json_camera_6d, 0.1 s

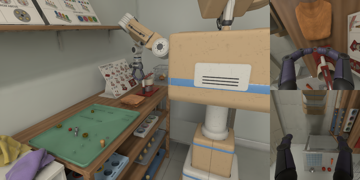R 508 -171 994, 5 94 33, -88 -11 46, 126, tips 0 -74 146, 0 74 147. L 26 -71 1298, 4 95 32, -74 -18 65, 9, tips 0 13 129, 0 -13 130. Base. Camera 518, -5 -94 -33
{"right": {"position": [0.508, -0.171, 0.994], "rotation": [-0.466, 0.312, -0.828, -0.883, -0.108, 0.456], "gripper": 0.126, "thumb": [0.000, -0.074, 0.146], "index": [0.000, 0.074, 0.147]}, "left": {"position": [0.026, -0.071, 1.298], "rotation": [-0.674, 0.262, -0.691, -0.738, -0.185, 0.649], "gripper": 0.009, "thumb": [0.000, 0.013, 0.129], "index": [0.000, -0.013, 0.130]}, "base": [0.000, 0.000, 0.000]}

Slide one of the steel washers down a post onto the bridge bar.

{"right": {"position": [0.508, -0.171, 0.994], "rotation": [-0.466, 0.311, -0.828, -0.883, -0.108, 0.456], "gripper": 0.126, "thumb": [0.000, -0.074, 0.146], "index": [0.000, 0.074, 0.147]}, "left": {"position": [0.044, -0.107, 1.335], "rotation": [-0.607, 0.283, -0.743, -0.794, -0.164, 0.586], "gripper": 0.000, "thumb": [0.000, 0.011, 0.128], "index": [0.000, -0.009, 0.128]}, "base": [0.000, 0.000, 0.000]}
